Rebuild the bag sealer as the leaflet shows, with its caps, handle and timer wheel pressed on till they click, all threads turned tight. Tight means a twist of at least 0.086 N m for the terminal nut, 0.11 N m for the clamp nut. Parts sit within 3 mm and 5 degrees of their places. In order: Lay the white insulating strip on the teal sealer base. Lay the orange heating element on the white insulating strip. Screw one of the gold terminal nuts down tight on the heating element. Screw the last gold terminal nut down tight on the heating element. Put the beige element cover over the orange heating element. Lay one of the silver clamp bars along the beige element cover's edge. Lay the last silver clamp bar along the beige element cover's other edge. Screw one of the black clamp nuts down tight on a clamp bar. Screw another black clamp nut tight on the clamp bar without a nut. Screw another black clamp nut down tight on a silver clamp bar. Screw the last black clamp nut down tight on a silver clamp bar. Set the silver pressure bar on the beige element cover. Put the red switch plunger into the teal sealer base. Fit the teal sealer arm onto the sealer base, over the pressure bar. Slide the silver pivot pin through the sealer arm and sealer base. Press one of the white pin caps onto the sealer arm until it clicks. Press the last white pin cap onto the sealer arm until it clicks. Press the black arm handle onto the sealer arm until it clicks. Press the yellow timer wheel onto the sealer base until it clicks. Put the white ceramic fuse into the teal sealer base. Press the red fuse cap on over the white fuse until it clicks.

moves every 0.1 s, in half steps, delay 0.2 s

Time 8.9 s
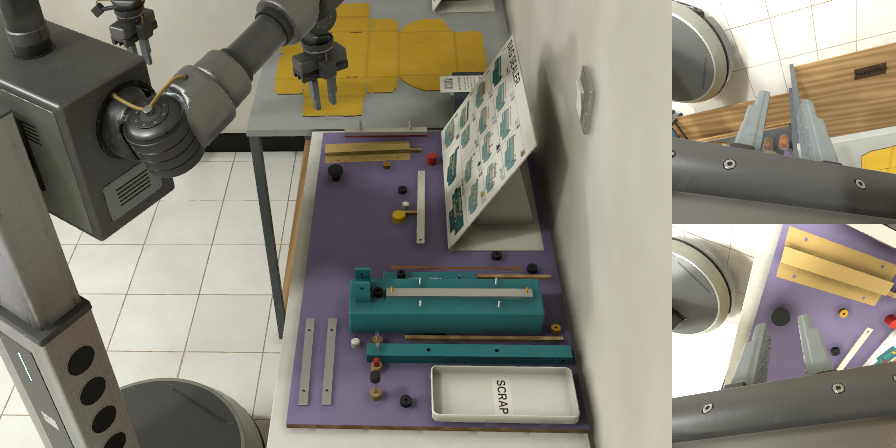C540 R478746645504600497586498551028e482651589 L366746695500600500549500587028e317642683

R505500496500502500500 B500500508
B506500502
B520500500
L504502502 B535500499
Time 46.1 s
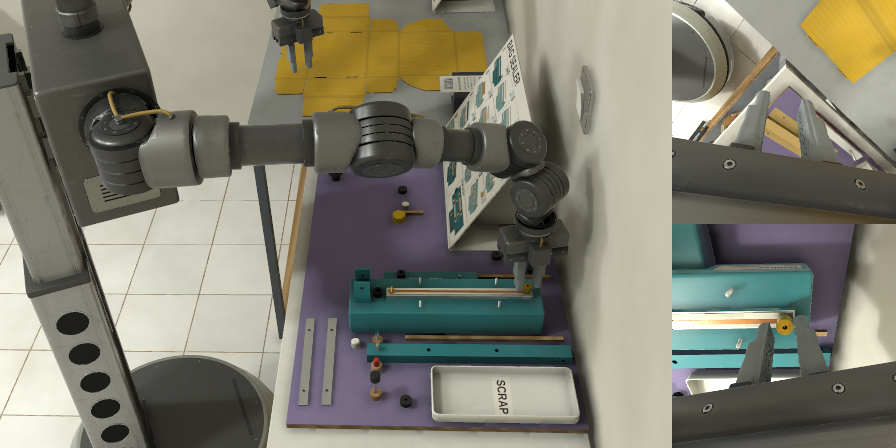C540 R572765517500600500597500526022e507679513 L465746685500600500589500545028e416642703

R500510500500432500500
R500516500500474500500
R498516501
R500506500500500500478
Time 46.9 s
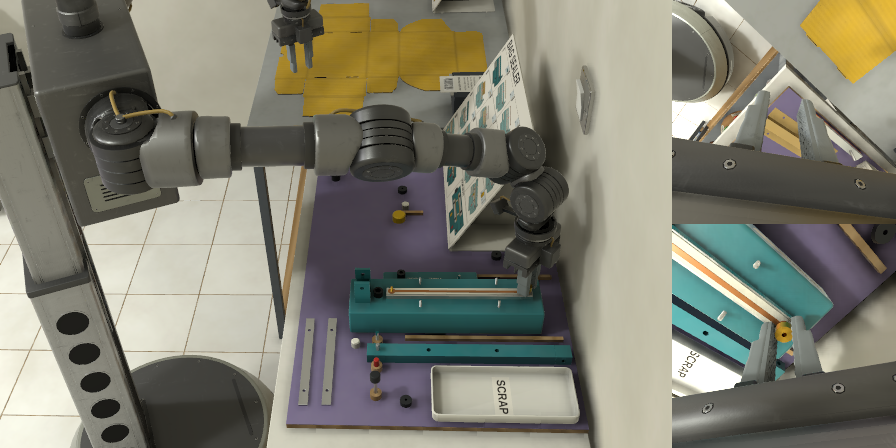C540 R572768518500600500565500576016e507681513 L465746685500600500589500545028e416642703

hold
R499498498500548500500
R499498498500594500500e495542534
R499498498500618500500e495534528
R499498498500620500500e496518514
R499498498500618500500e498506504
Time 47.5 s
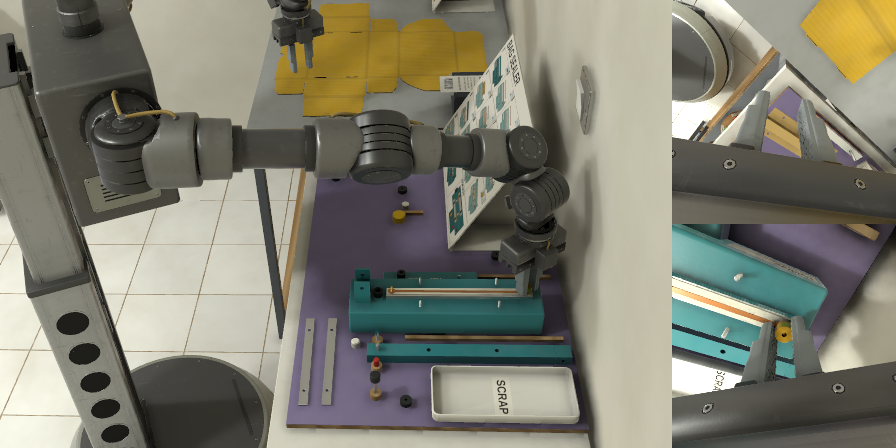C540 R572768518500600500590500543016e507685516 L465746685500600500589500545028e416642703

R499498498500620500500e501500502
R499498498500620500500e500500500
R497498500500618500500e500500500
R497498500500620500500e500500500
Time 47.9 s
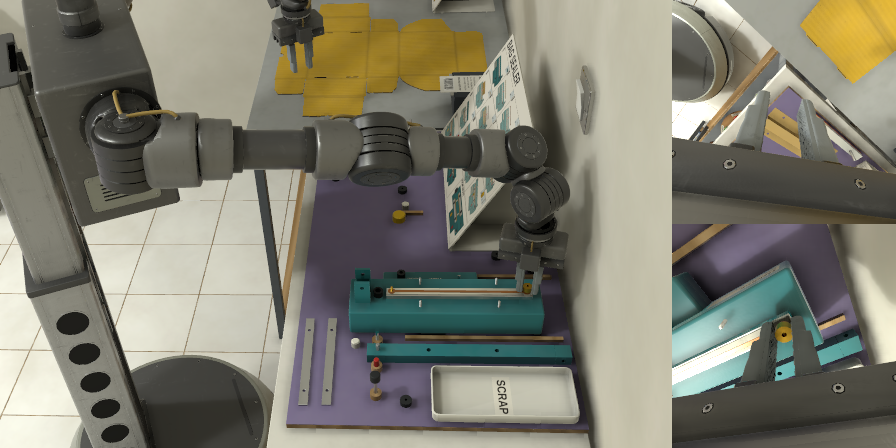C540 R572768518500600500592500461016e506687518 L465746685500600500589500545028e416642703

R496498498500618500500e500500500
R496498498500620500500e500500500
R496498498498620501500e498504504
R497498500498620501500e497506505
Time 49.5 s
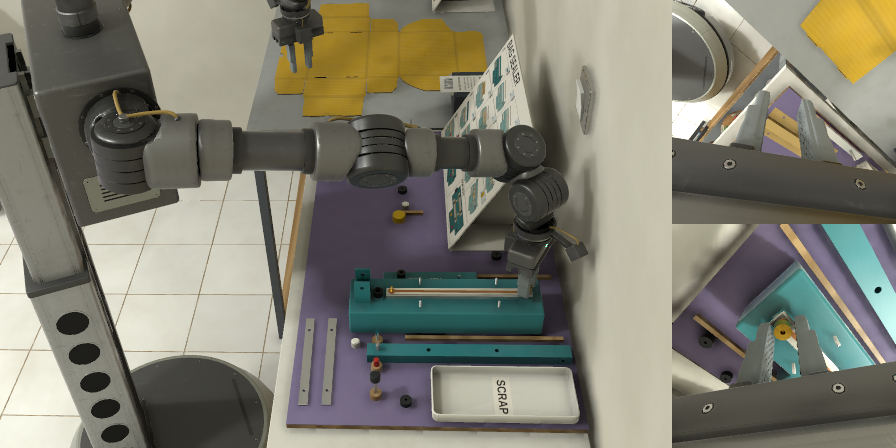C540 R572768517500600500449500414022e506690520 L465746685500600500589500545028e416642703

R500500500500386500500
R499498498500382500500
R498498501500382500500e503474479
R500498500500382500500e503488492
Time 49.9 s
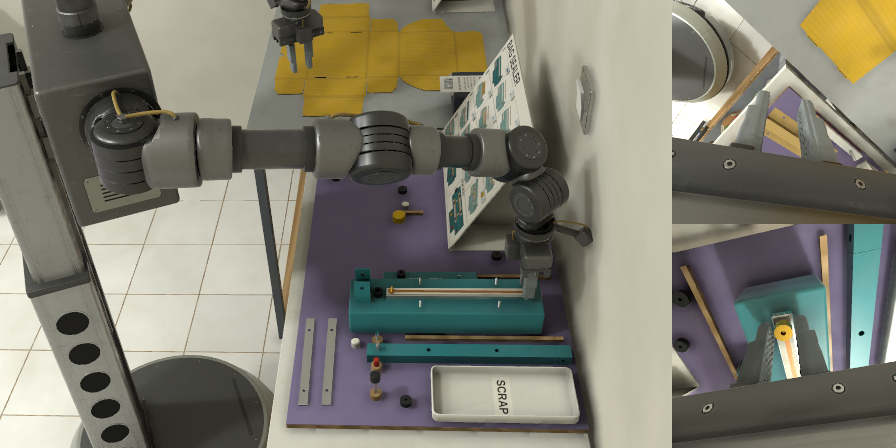C540 R572768517500600500510500400022e507686516 L465746685500600500589500545028e416642703

R501500502498380501500e498496501
R500500500498380501500e498498501
R500500500500382500500e501502502
R500500500500382500500e497502500
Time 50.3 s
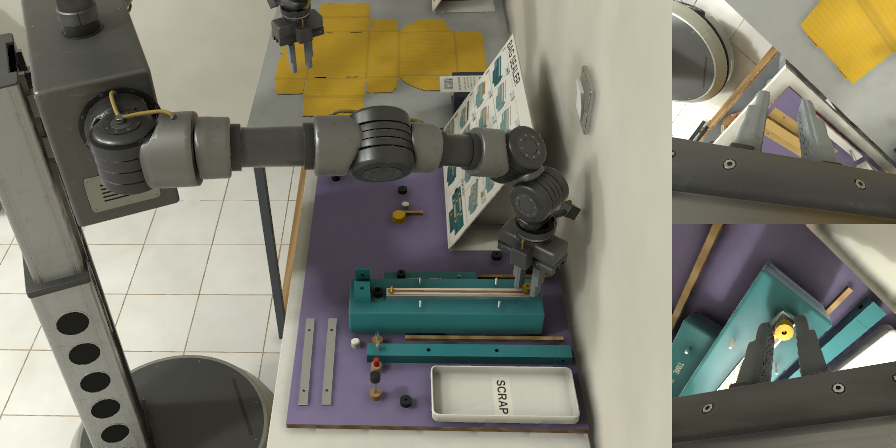C540 R572768517500600499581500441022e507682514 L465746685500600500589500545028e416642703

R499500498500382500500e500502500
R500500500500382500500e500500500
R500500500500382500500e499500498
R500500500500388500478e501502502
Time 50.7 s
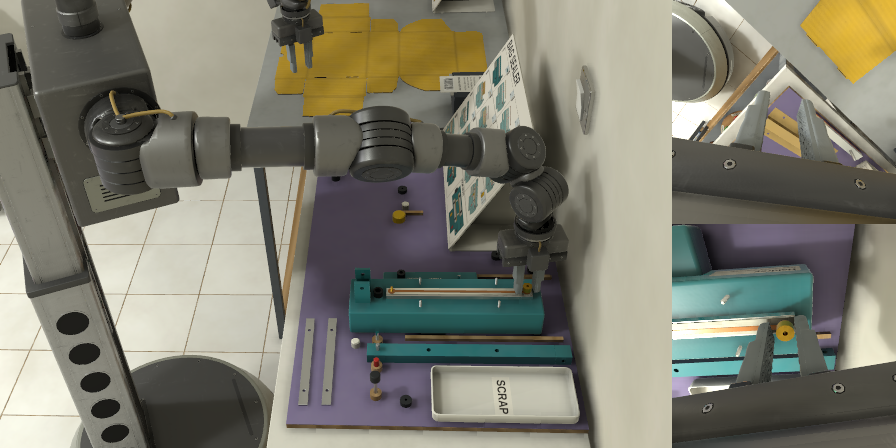C540 R572768517500600500598500522022e507682514 L465746685500600500589500545028e416642703

R500500500500428500500
hold
R499498498500496500500
R499498498500508500500
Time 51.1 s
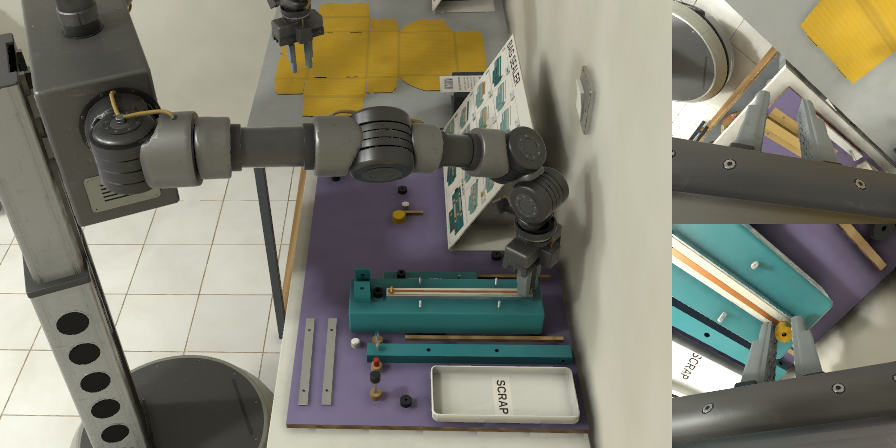C540 R572768517500600500566500575016e507682514 L465746685500600500589500545028e416642703

R499498498500550500500
R499498498500596500500
R499498498500620500500e494532526
R499498498500626500500e496518514
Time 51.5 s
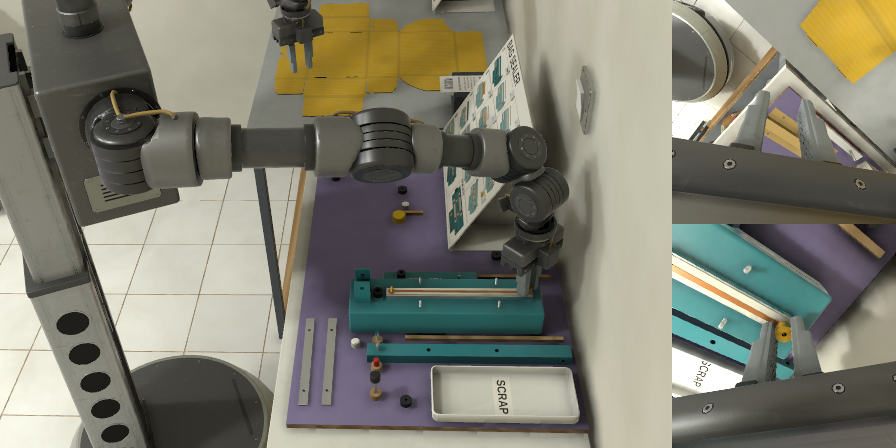C540 R572768517500600500581500559015e507683515 L465746685500600500589500545028e416642703

R499498498500626500500e500506506
R499498498500628500500e501500502
R497498500498626501500e500500503
R497498500498626501500e498500501
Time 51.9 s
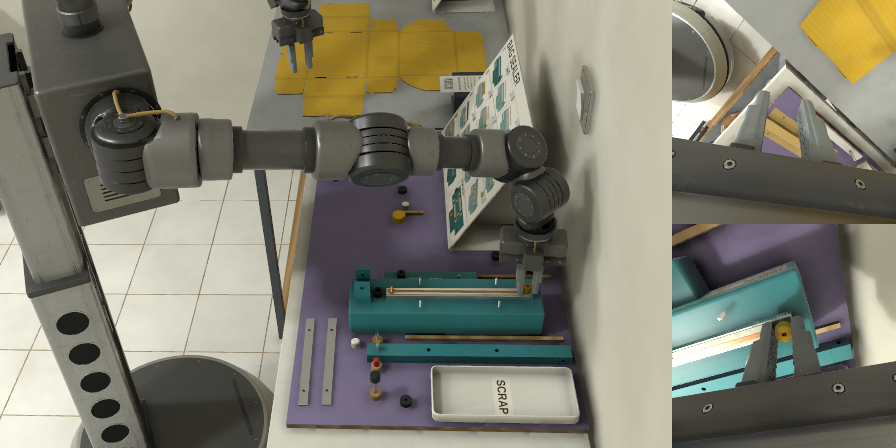C540 R572768518500600500597500474015e506688518 L465746685500600500589500545028e416642703

R497498500500626500500e502496499
R497498500500624500500e499496496
R497498500500626500500e499496496
R497498500500626500500e500502503
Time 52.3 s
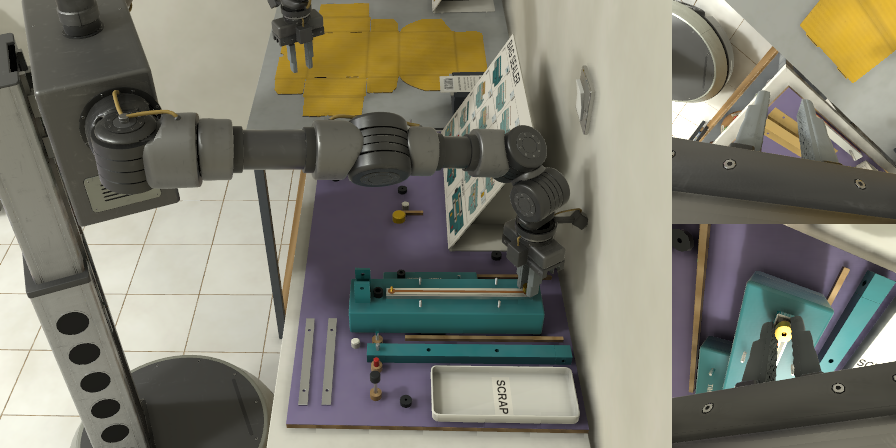C540 R572768517500600500540500408015e506688518 L465746685500600500589500545028e416642703

R497498500500626500500e497508505
R497498500500618500500e500506506
R497498500500576500500
hold
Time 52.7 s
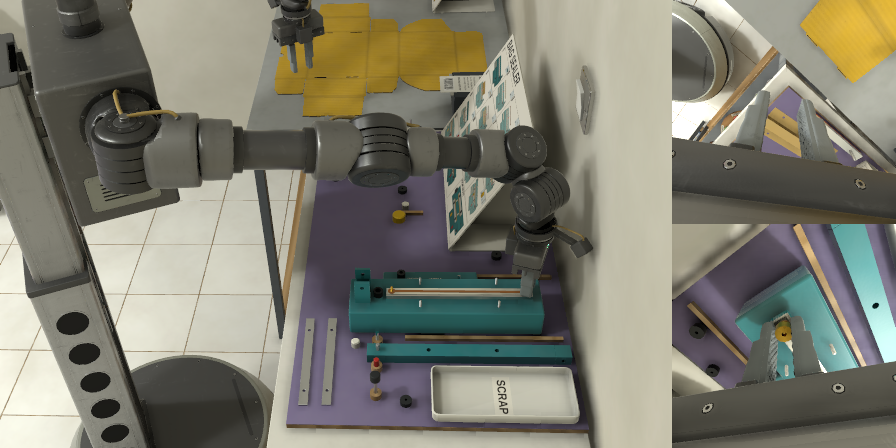C540 R572768517500600500453500412015e506688519 L465746685500600500589500545028e416642703

hold
hold
R497498500500500500510
R497498500500500500507
hold
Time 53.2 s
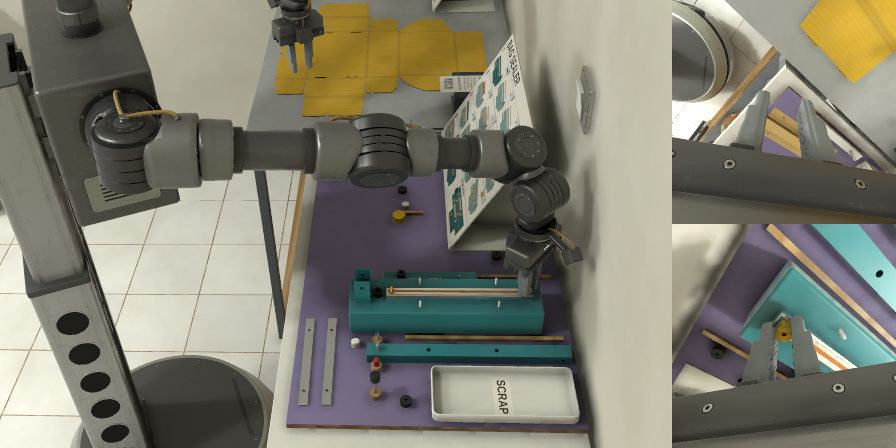C540 R572768517500600500434500425015e506689519 L465746685500600500589500545028e416642703

hold
R498500501500474500500
R500500500500434500500
R500500500500402500500
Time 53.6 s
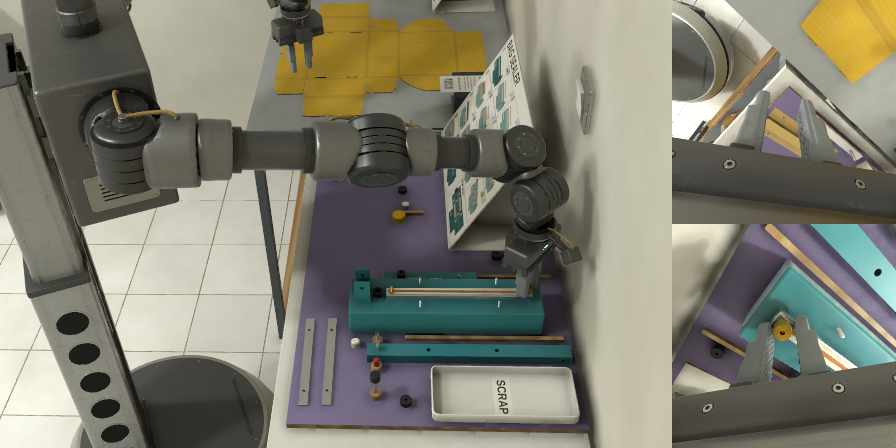C540 R572768517500600500434500425022e506689519 L465746685500600500589500545028e416642703

R500500500500390500500
R498498501501388502500
R500498500500388500500e505486490
R500500500500390500500e501502502
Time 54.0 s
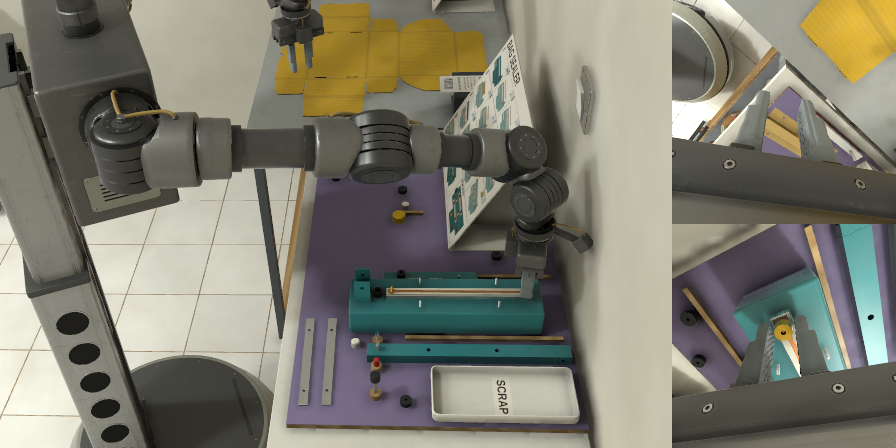C540 R572768517500600500487500401022e507684515 L465746685500600500589500545028e416642703

R500502500500390500500e501504502
R500500500500390500500e499500498
R500498500500390500500e500498500
R499500498500388500500e501502502
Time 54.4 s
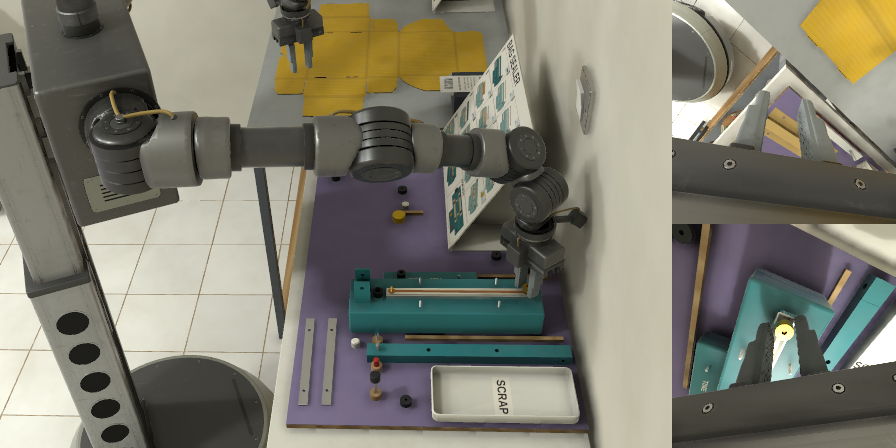C540 R572768517500600500562500422022e507682514 L465746685500600500589500545028e416642703

R500500500500388500500e500500500
R500500500500390500500e500500500
R500498500500390500500e501500502
R498500501500390500500e498502501
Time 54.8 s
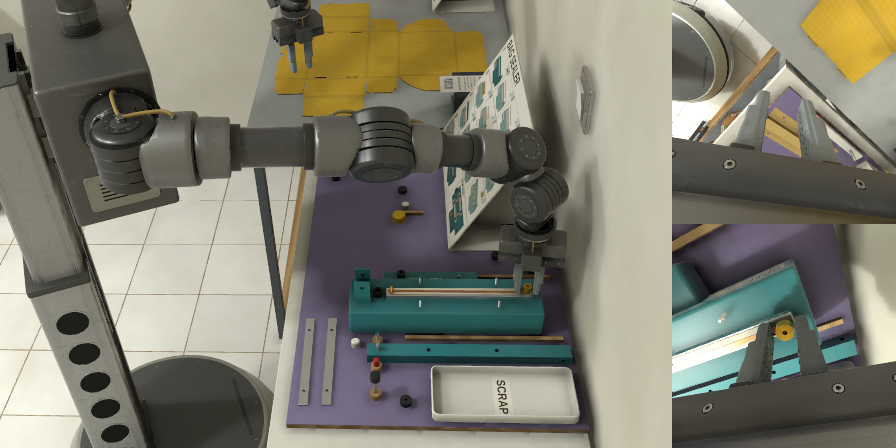C540 R572768517500600500599500489022e507682514 L465746685500600500589500545028e416642703

R500500500500390500500e500500500
R500498500500412500478e500498500
R500498500500454500500
hold
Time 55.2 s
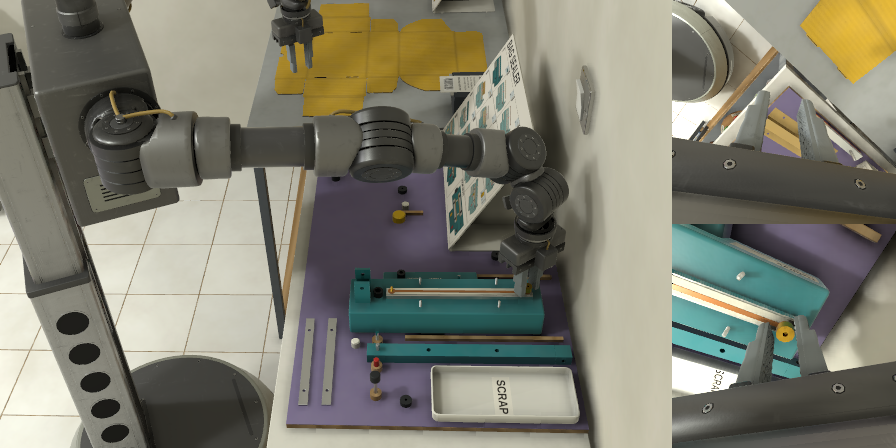C540 R572768517500600500578500562022e507682514 L465746685500600500589500545028e416642703

hold
hold
hold
R499502498500528500500
R499502498500574500500
